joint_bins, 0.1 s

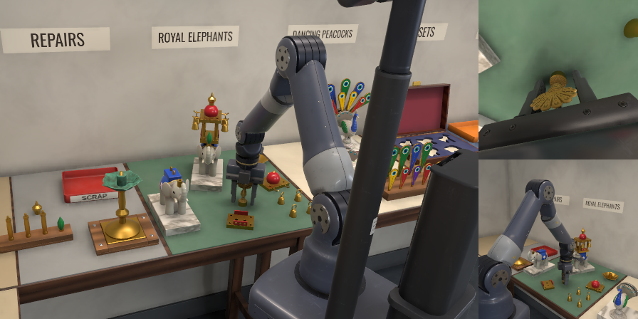R joints 19 46 93 1 42 -146, 477 -140 19, 0 1 -100, -80 -60 -1, 47. Torso joints 482. Base. Camera -399 838 807, 61 -66 -45, -70 -71 8

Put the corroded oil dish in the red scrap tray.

128 128 128 128 128 128 124 128 128 128 128
